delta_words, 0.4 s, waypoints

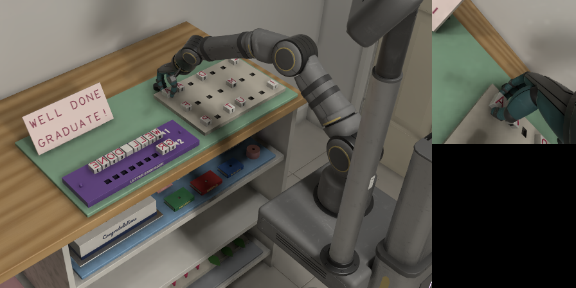R -106 1107 1494, 0 100 0, -69 0 73, 24, tips 13 20 104, 18 57 105, 4 58 105. Base. Camera 1146, 2 66 75, 100 -3 0

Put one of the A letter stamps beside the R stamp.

R left 5 up 37 near 28 tipaway 0 close 15t501508498i500495499m500498500 B500500500
